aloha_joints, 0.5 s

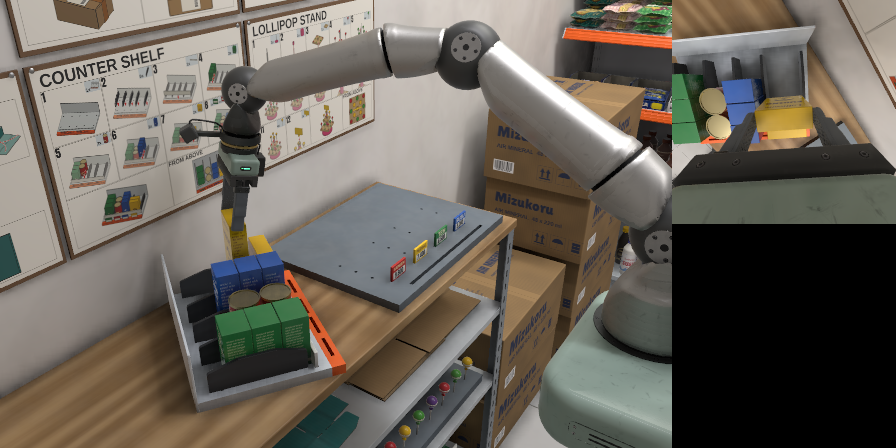R joints 2 53 34 60 -21 65 -32, 706 204 195, 11 17 -98, 85 -52 0, 74. Torso joints 578. Base. Camera -77 885 688, 56 -69 -45, -79 -61 -3
[0.029, 0.916, 0.595, 1.043, -0.373, 1.134, -0.562, 0.67, 0.578, 0.000, 0.000, 0.000]

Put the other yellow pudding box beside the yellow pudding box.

[0.057, 0.946, 0.584, 1.118, -0.371, 1.050, -0.572, 0.62, 0.578, 0.000, 0.000, 0.000]
